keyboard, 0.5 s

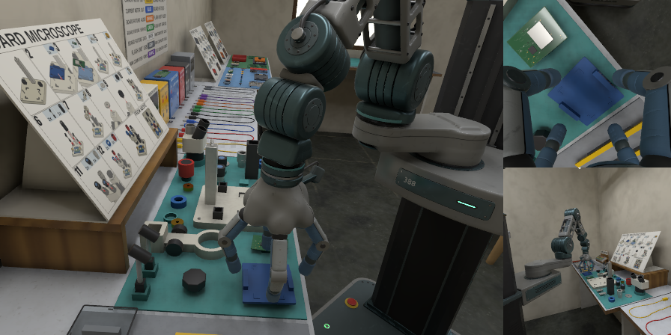R 58 382 435, 0 100 1, 3 1 -100, 94, tips 0 -57 157, 56 0 157, 0 56 157, -56 0 157. Base. Camera 1215, 3 43 90, 100 -7 0

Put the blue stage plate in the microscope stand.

> a1 f11 w1 z2
